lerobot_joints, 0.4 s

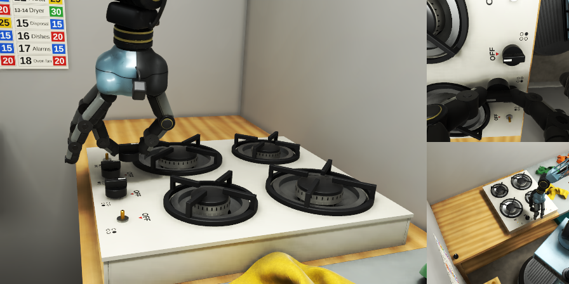R joints 80 37 64 142 -46 29 -134, 429 -110 141, 5 20 -98, -91 41 4, 28, tips 0 -26 175, 30 94 177, 0 26 178, -30 94 176. Torso joints 589. Camera 110 -737 365, 60 74 -30, 78 -62 4
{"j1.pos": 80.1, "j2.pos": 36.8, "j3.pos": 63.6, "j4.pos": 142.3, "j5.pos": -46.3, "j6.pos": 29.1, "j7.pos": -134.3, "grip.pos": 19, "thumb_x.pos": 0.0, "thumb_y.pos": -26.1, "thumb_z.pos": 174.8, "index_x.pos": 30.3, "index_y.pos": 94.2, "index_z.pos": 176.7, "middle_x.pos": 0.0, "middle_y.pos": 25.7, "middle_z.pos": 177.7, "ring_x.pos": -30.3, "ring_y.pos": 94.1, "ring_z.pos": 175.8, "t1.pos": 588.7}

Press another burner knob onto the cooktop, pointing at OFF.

{"j1.pos": 93.8, "j2.pos": 39.6, "j3.pos": 62.7, "j4.pos": 142.2, "j5.pos": -48.8, "j6.pos": 31.7, "j7.pos": -146.1, "grip.pos": 9, "thumb_x.pos": 0.0, "thumb_y.pos": 8.7, "thumb_z.pos": 157.2, "index_x.pos": 30.3, "index_y.pos": 94.1, "index_z.pos": 176.8, "middle_x.pos": 0.0, "middle_y.pos": -28.5, "middle_z.pos": 144.7, "ring_x.pos": -30.3, "ring_y.pos": 94.2, "ring_z.pos": 175.8, "t1.pos": 588.7}
